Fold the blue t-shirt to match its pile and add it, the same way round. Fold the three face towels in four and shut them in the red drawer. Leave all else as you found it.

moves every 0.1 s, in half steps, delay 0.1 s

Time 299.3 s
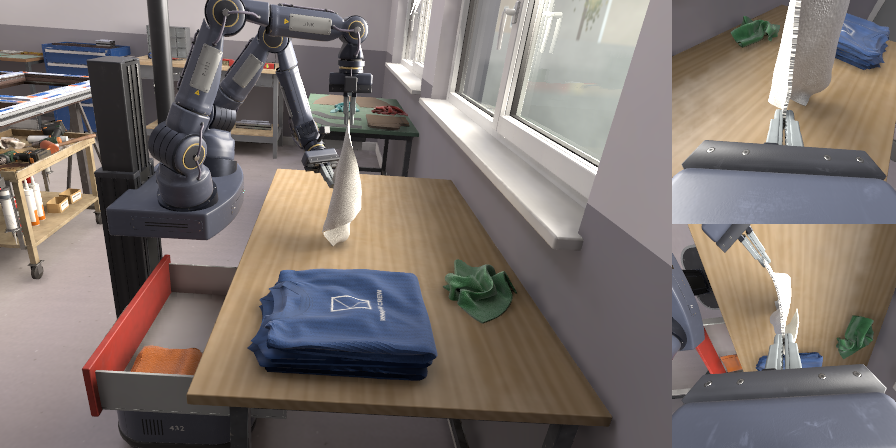C525 R511572561503600496600497499003e433509546 L505626589542556428413502451004e453520622

R492506488518500499500 L502474537521516506500
R490506490516500499500 L500470536522514504500
R488506490514500500500 L497468538522512504500
R488506490514500500500 L498464536522514504500
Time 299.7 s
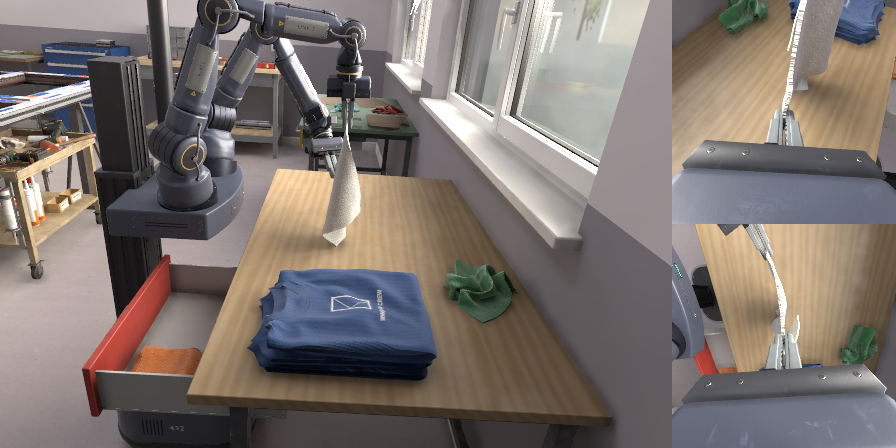C525 R510573558504599510600496498003e431507539 L506620598530569434407505462004e446515625

R487508492516500501500 L498460536522514502500
R487506492514500500500 L494460532522512502500e466486486
R485506491514500500500 L493458527522514504500e469490480
R485506491514500500500 L492458521521514506500e471492479
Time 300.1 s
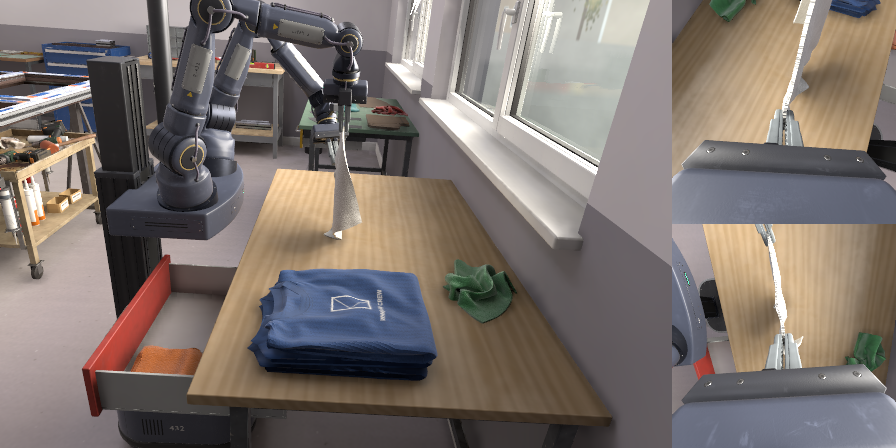C525 R508575557504598521600497498003e429506533 L506612606523579444404508472003e438511624

R485506491514500500500 L493458519521512506500e473492479
R483506493512498500500 L489458514521512506500e476494477
R481506493512498500500 L488456512521512506500
R481506493510500502500 L488456510521510506500
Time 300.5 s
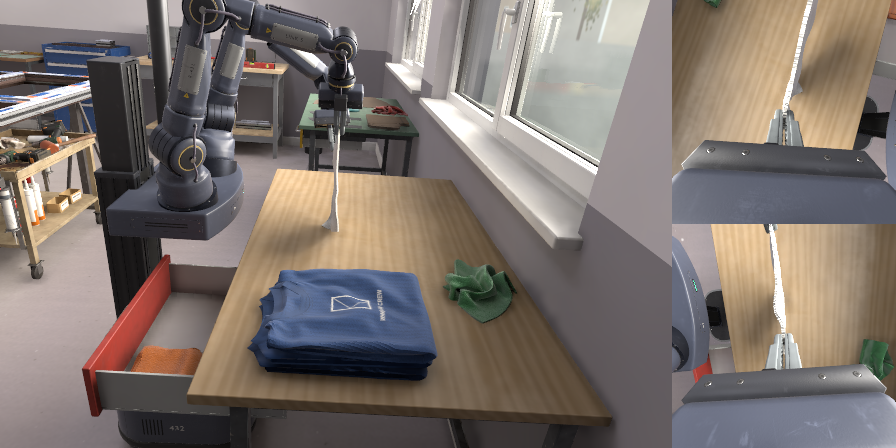C525 R505577555503595531600497498003e426506528 L504603610515589456402508483003e431509619

R481506493510500502500 L488456510521510508500
R481506495510500502500 L484454509521512508500
R479506492510500502500 L482452507519512507500e482500476
R477506492512500502500 L481450505519512507500
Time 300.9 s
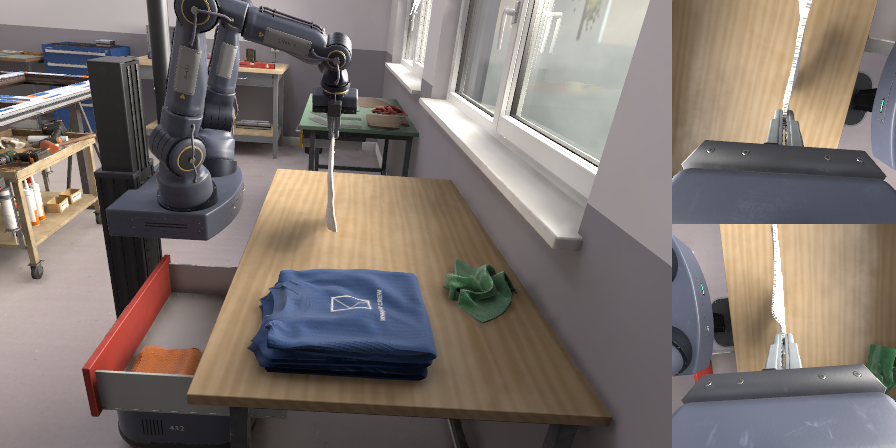C525 R501579553502592539600498498003e424505524 L502594612508595470400505492003e426508616

R479506494512500502500 L481452503521512508500
R483504495508498501500 L486460501517508505500
R487502496506498501500 L488470500511506504500
R492500499 L492484501506504503500
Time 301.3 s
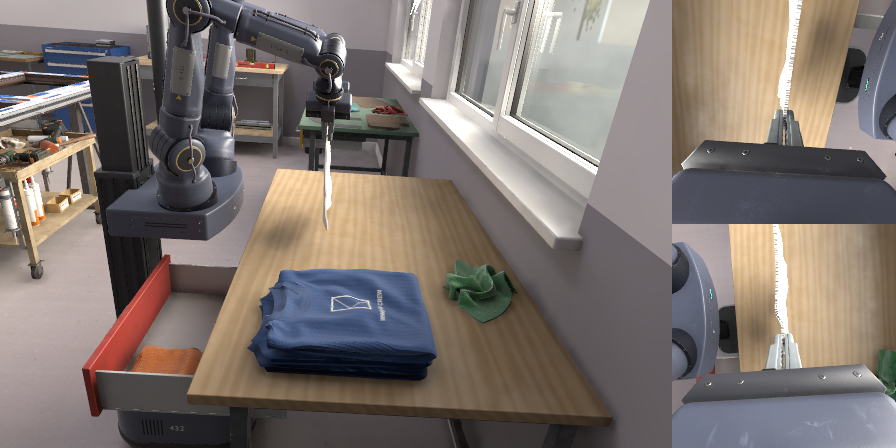C525 R497580552501589546600500498003e421505520 L498583613501599484400501500003e422508611

hold
L498500502
hold
hold
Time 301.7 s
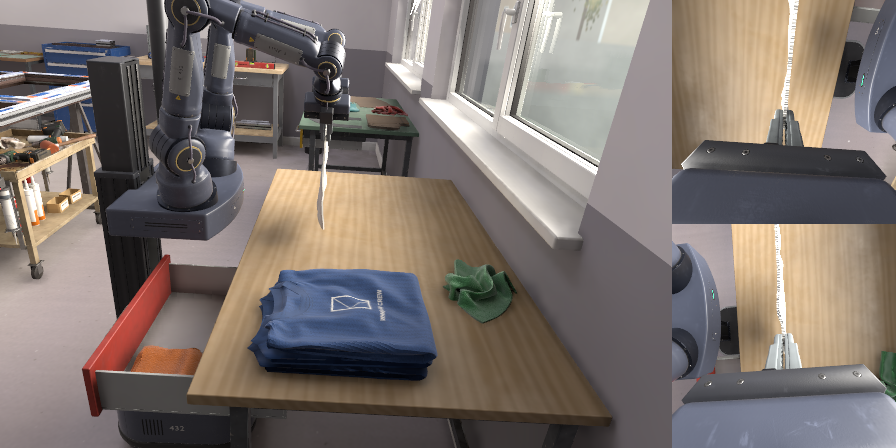C525 R496580551501588547600500499003e421505519 L498581613500599486400500502003e421508611

hold
R496498501
R497498504 L497500504
hold
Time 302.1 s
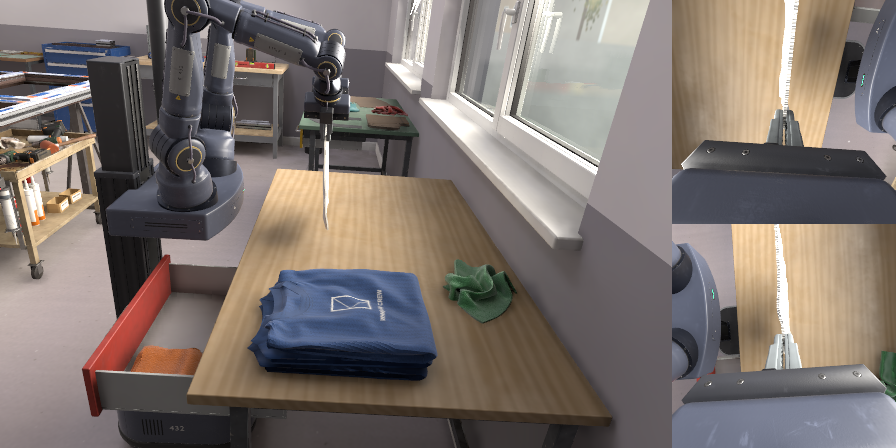C525 R496580551501588547600500499003e421505519 L498582613500599486400500502003e421508611

R498500502
hold
hold
hold
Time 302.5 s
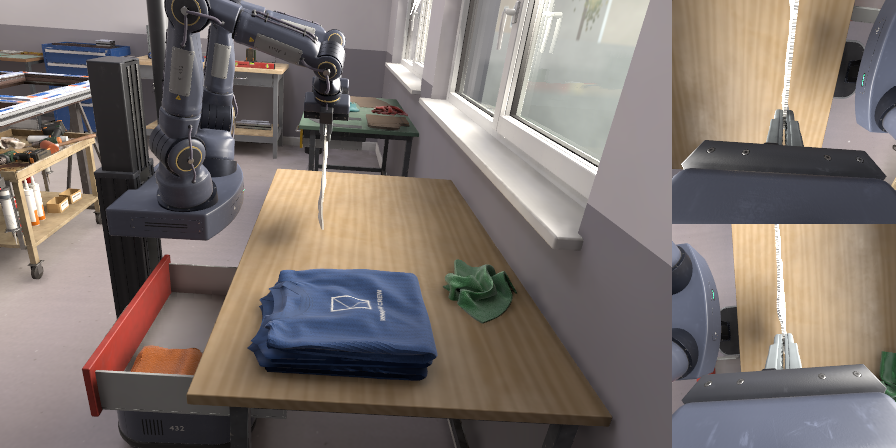C525 R496580552501588547600500499003e421505519 L498582613500599486400500502003e421508611

hold
hold
hold
hold
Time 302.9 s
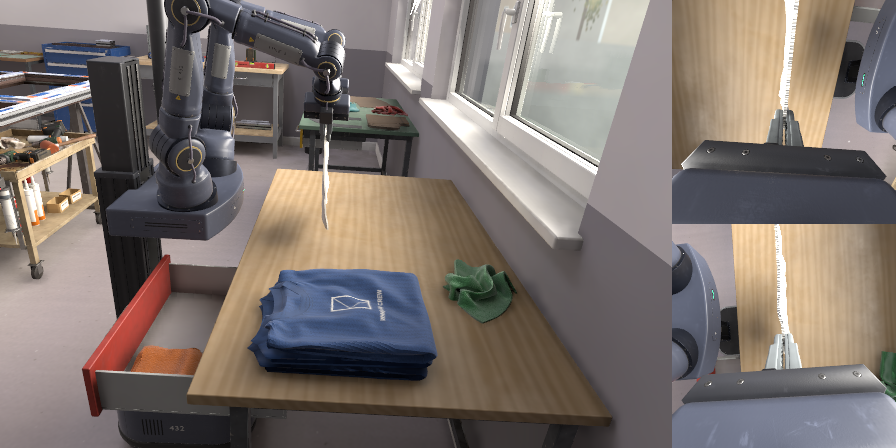C525 R496580552501588547600500499003e421505519 L498582613500599486400500502003e421508611

hold
hold
hold
hold
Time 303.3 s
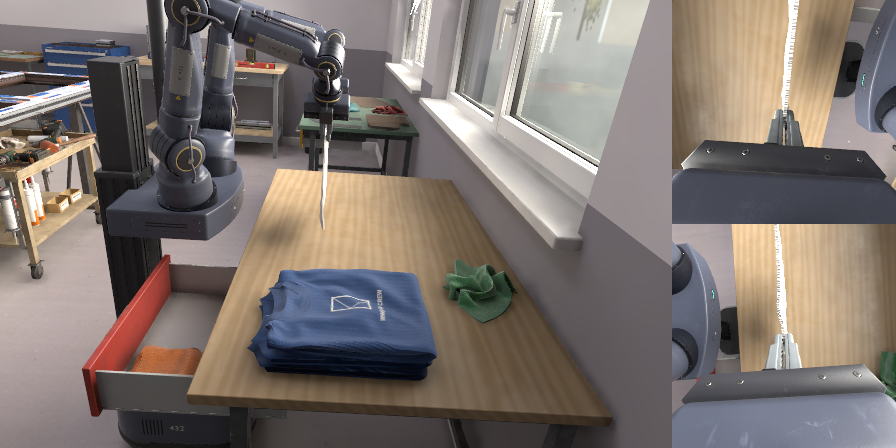C525 R496580552501588547600500499003e421505519 L498582613500599486400500502003e421508611

hold
hold
hold
hold
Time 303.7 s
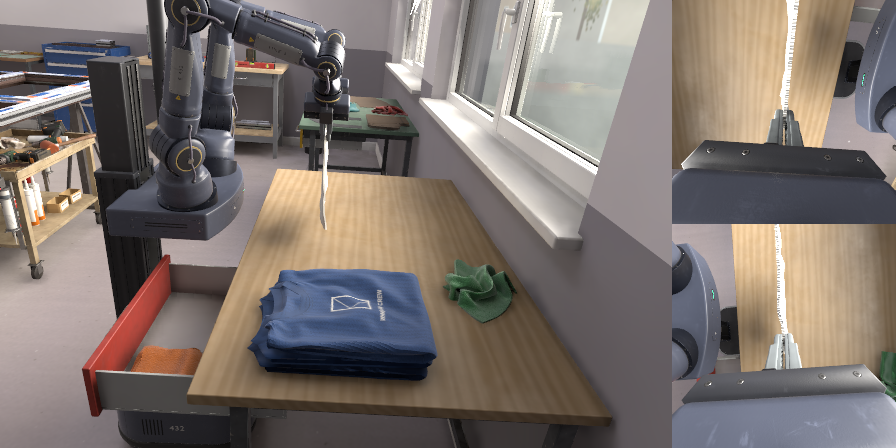C525 R496580552501588547600500499003e421505519 L498582613500599486400500502003e421508611

hold
hold
hold
hold
